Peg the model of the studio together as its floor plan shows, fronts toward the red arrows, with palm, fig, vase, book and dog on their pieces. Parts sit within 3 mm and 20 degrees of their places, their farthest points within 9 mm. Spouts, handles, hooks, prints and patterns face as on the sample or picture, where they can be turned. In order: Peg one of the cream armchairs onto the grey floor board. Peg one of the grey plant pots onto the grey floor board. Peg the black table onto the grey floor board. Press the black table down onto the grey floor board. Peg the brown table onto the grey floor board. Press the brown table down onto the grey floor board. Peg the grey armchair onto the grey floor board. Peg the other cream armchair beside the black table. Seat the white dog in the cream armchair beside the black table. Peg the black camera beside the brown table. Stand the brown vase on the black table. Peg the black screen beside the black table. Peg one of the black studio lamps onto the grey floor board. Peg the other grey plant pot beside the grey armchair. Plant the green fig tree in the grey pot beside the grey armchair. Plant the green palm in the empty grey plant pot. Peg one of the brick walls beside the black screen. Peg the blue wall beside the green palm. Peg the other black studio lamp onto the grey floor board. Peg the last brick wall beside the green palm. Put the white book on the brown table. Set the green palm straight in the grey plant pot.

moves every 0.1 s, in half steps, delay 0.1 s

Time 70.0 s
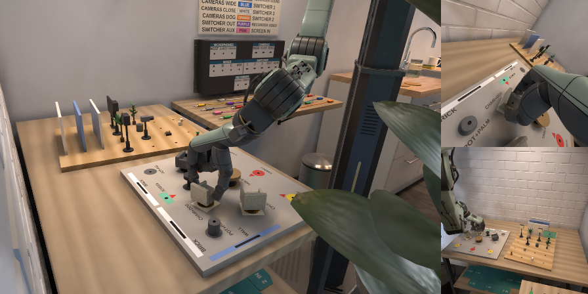C523 R498584391494600496421498562026t519525649i520586650m508554575r487551567e559519457

R500510500
R500512500
R500512500
hold
R500514500
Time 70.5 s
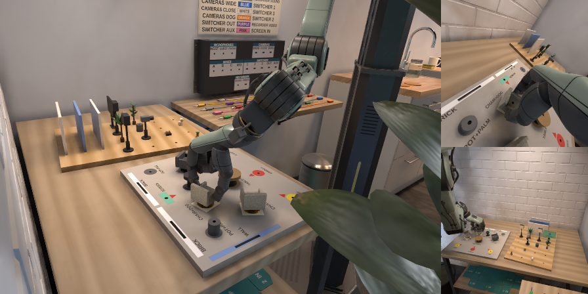C523 R498584391494600496421498562026t519525648i519586649m508554575r487551567e559519457

hold
R500512500
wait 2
R499510502t501509499i501491499
R499506502t501500500i500499500
R500504500t500499500i500501500
R500502500
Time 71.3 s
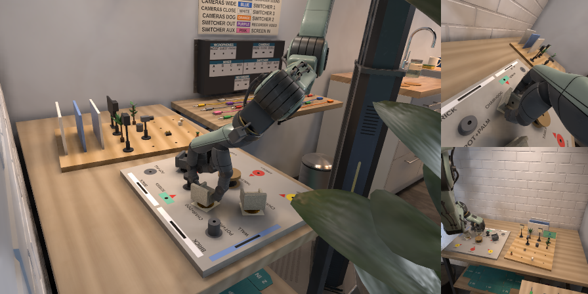C523 R498584391494600496421498562028t519524649i519587650m508554575r487551567e559519457

R500500500t500499500i500501500
R500494500i500501500
R501476503t500495500i500505500m500500501r500500501
R501458506t500493500i500508500m500499506r500498506
